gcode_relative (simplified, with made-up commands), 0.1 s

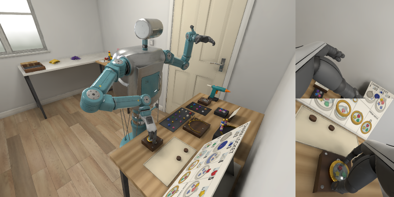R 400 -280 43, 0 1 -100, 87 -49 0, 34, tips 15 13 125, 15 80 126, 6 45 64. L 353 347 497, 45 -86 -24, -89 -46 -2, 96, tips 15 12 123, 21 -106 124, 4 -106 125. Base. Camera 783 -726 636, -59 64 -49, 73 68 0

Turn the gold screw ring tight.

T1 G91 G1 X-0.4 Y0.1 Z0.1 A0.2 B0.1 C-11.4 S19.0
